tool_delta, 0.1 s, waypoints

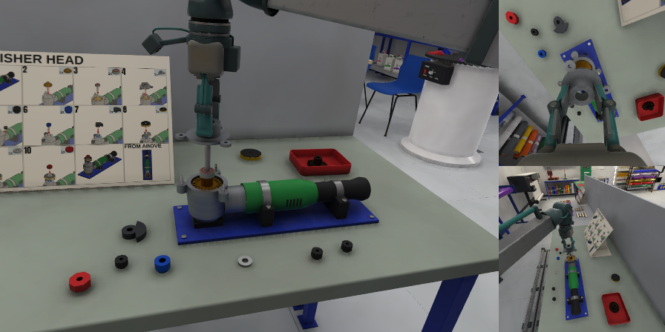R -57 195 561, 0 100 0, 13 0 99, 41. Base. Camera 403, 3 44 90, 100 -7 0

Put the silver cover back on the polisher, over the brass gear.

R500500505500500500496 B499500500
